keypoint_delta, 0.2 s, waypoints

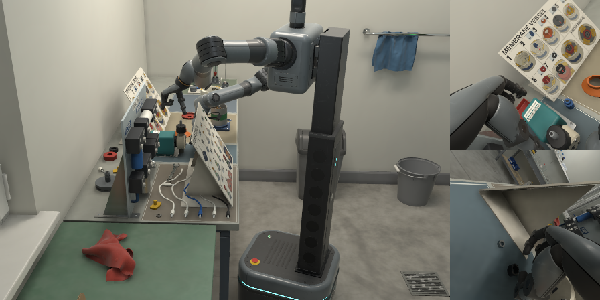R -121 923 2053, -31 94 -14, 11 -12 -99, 17, tips 17 23 107, 26 70 109, 6 44 75, -13 40 66. L -220 738 2067, 0 100 1, 93 1 -37, 67, tips 17 10 123, 29 -102 125, 6 -44 75, -13 -40 66. Base. Camera 949, 1 41 91, 100 -1 0

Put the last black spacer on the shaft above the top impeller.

R500501501500499495499500504t500500500i500500500r500500500 L500500500t500500500i500500500m500500500r500500500 B500500500
